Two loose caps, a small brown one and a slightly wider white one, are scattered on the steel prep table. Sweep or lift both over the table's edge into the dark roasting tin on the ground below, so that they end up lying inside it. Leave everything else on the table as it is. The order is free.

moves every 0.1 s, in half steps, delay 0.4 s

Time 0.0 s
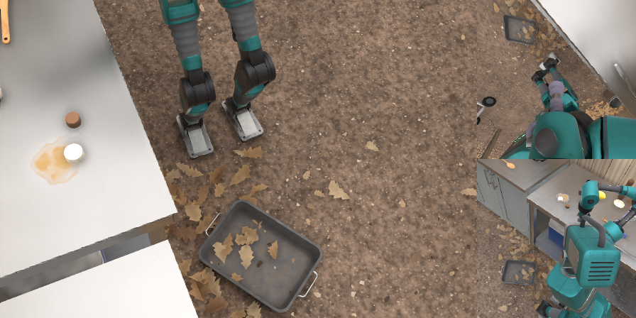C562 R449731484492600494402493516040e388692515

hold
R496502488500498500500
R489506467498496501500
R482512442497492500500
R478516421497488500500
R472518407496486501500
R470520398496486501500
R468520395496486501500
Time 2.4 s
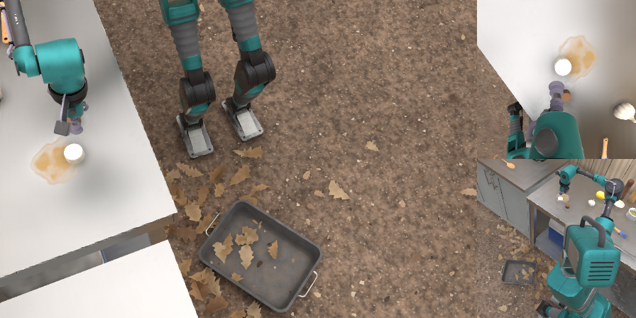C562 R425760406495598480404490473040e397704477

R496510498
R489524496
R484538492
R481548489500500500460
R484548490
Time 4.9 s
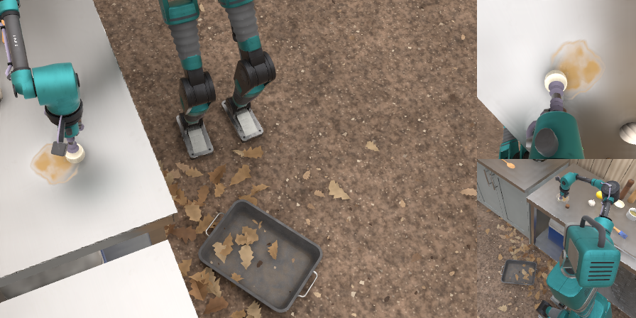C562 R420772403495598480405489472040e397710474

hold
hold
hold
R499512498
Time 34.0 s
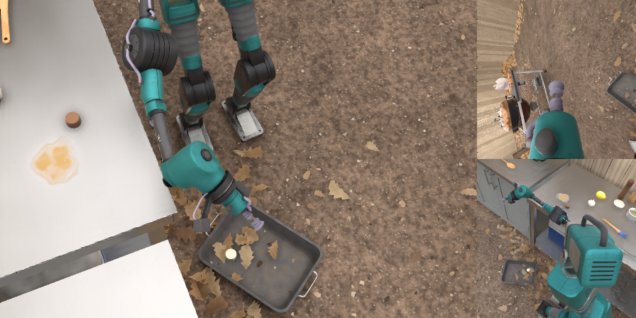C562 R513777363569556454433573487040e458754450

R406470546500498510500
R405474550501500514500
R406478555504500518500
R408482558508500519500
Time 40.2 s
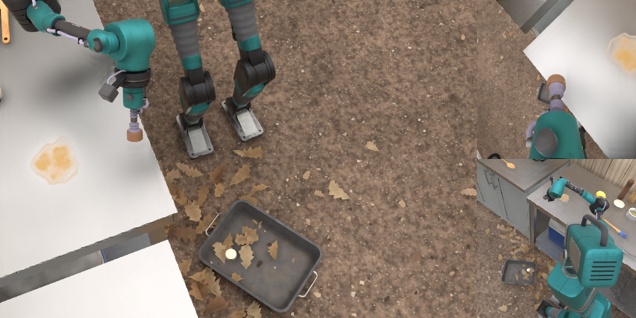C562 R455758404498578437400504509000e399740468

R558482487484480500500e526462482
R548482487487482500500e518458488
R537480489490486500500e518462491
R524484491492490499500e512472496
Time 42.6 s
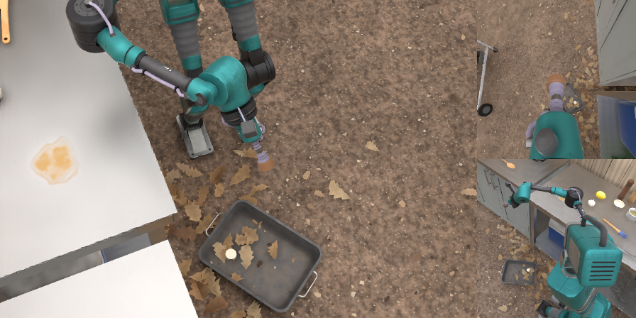C562 R520763391546571447418511443000e436730447

R580570501496490485500
R568580505494494487500
R557590511491496489500
R536598517491498492500
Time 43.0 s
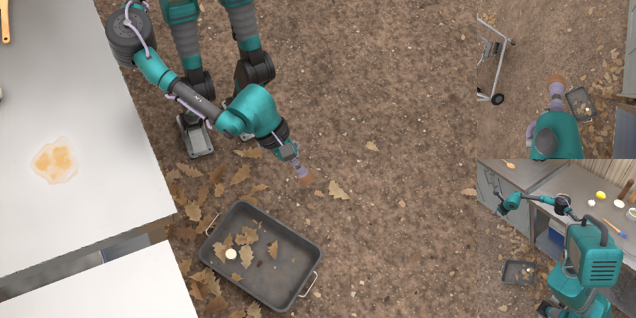C562 R540775390560567456429520432000e453740447

R513602523491498492500
R490602529492498493500
R474600531495500497500
R466596535493500498500
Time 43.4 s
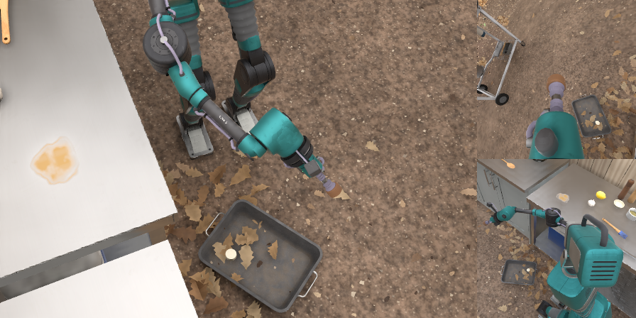C562 R555792391569559458435523427000e469754452

R467594539494502499500
R469594545494504502500
R473592550494504505500
R477590554493506508500
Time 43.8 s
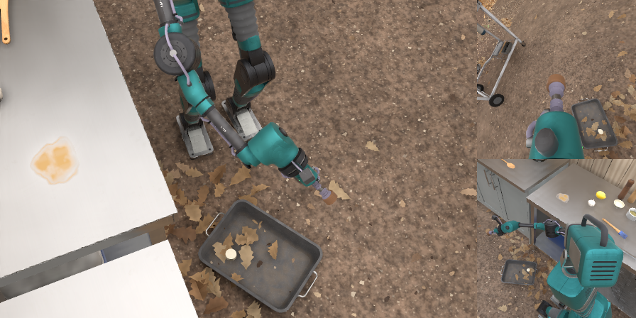C562 R555815396571555456437522425000e471770460

R481586556493506511500
R484578556493506511500
R491566556494504512500e503528539
R496546544495504509500
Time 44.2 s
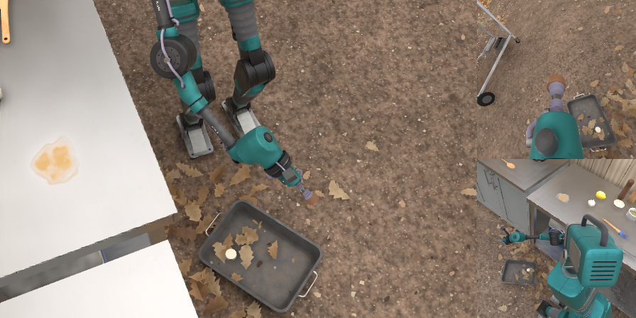C562 R548835406569554452435517426000e467784471

R497528528498502507500
R500514516
hold
hold
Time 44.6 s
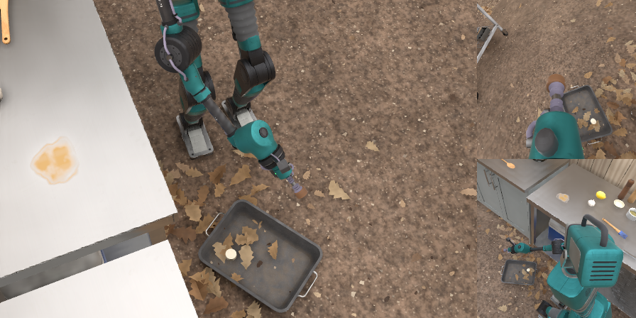C562 R545852418562557446431508428000e469793482

hold
hold
hold
R500502503
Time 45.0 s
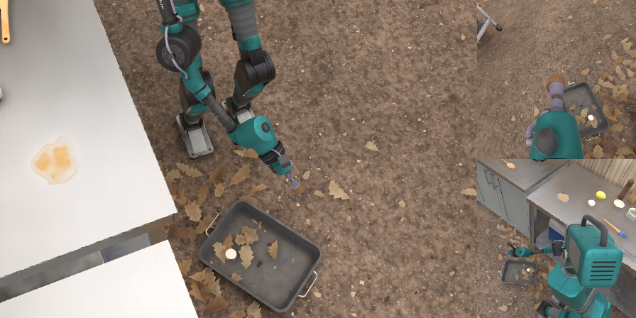C562 R544857422560559445430505429000e469794484

R500510503e495508497
R500518503e491518492
R498524501e490526490
R499526498e490530490
R500534500e490538490
R500540500500500500500e491544492
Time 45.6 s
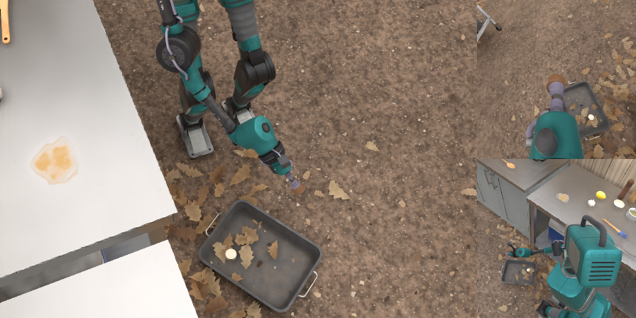C562 R544858423559559445430505429000e469794484

R500544500e495546497
R500548500e504546505
R500548500e505544503
R500546500e500540497
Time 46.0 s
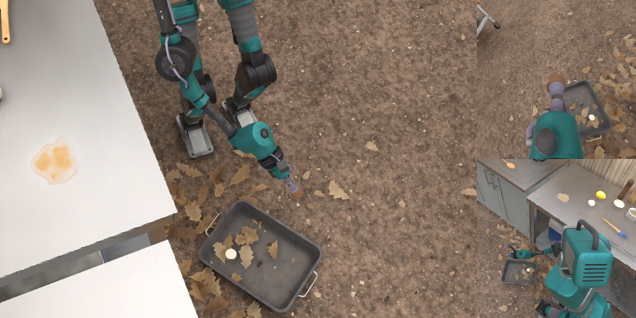C562 R544866423560559446430505429000e467801482

R500538500e495540491
R500538500e495540497
R500540500e496542498
R500540500e496544498
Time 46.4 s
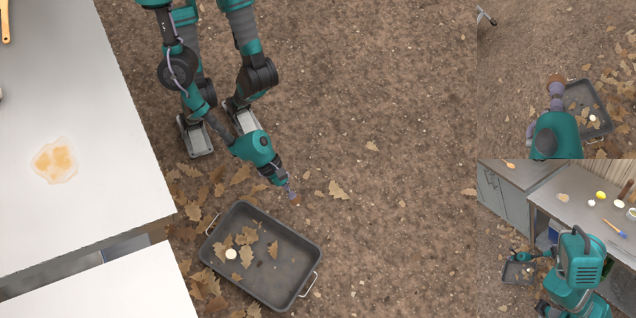C562 R544877423559559445430505429000e468811482

R500540500e496542498
R500542500e498542497
R500540500e493542495
R500540500e495544497
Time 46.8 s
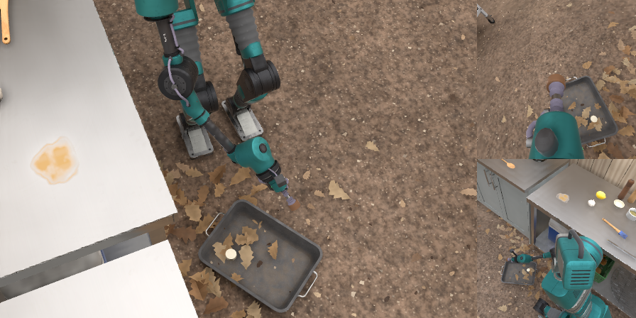C562 R544886423559559446430505429000e467820481

R500540500e493544495
R500542500e495546497
R500542500e492544493
R501542502e493546495
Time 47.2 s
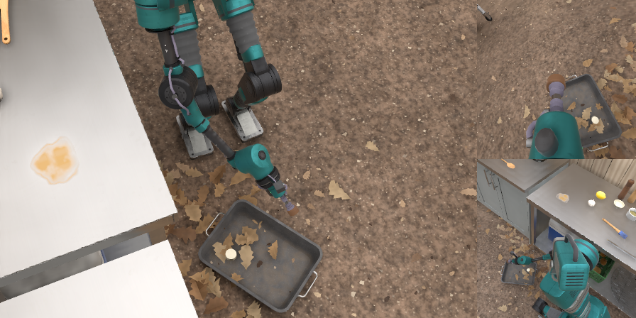C562 R544895423559559445430505429000e467830480

R500542500e492546493
R498540501e488546492
R500538500e487546490
R500542500e490548490
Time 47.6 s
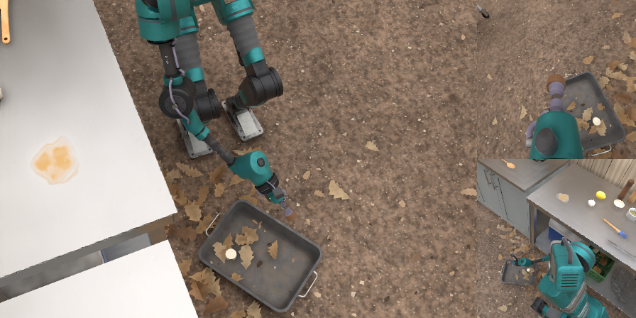C562 R544904423559559445430505429000e466839479

R499544498e493548491
R500540500e490548490
R500538500e487546487
R500540500e488546489
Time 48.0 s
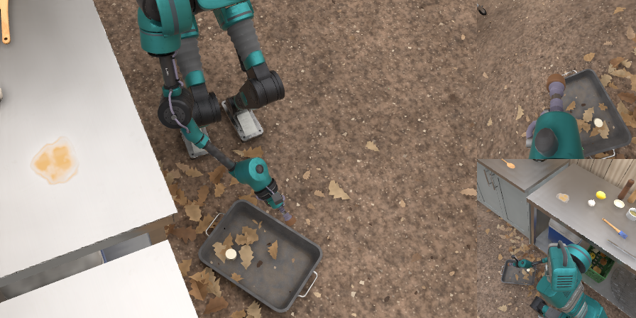C562 R544914423559559445430505429000e464850477

R500542500e491548492
R502536499e490548490
R502536499e488546489
R500540500e493546491
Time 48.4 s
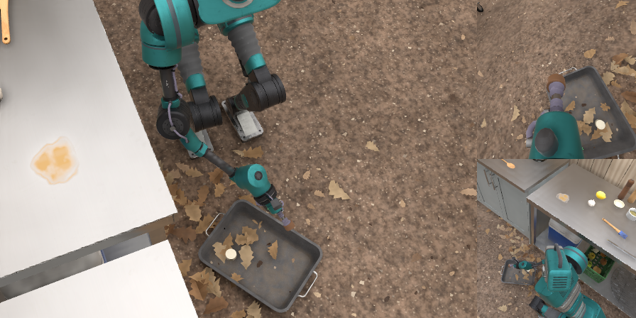C562 R544923423559559445430505429000e462860475

R500540500e494546492
R500536500e491544492
R500534500e491544492
R500538497e495544494
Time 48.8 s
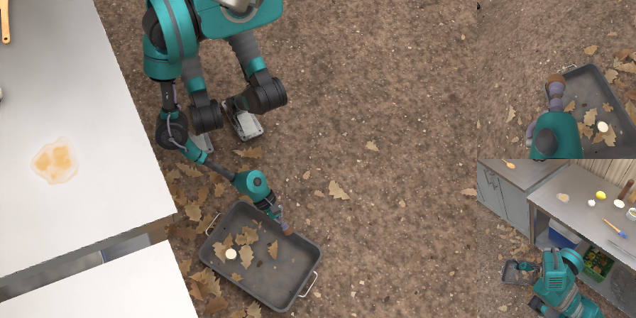C562 R544932423559559445430505429000e460871472

R502538499e496542495
R502536499e496540495
R502534499499500498500e498538497
R499532498e499536498
